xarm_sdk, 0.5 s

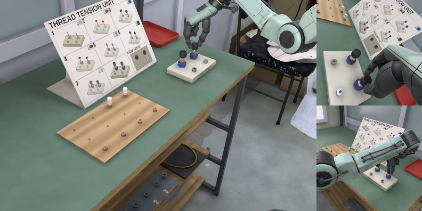R 680 -86 92, 0 0 -100, 68 73 0, 10, tips 12 35 149, 27 74 150, 8 54 84, -13 50 74. Camera 4 1029 721, 48 -64 -59, -77 -63 6
arm.set_servo_cartesian([679.7, -86.4, 92.0, -179.9, -0.1, 136.9])
arm.set_gripper_position(72)
arm.move_thumb(12.1, 35.3, 149.2)
arm.move_index(27.1, 74.4, 150.2)
arm.move_middle(8.1, 53.8, 84.5)
arm.move_ring(-13.4, 49.6, 74.2)

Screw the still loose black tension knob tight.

arm.set_servo_cartesian([679.0, -86.5, 92.2, -179.9, -0.1, 136.8])
arm.set_gripper_position(130)
arm.move_thumb(20.1, 29.2, 149.1)
arm.move_index(21.2, 80.4, 150.3)
arm.move_middle(8.1, 53.8, 84.1)
arm.move_ring(-13.4, 49.6, 74.3)
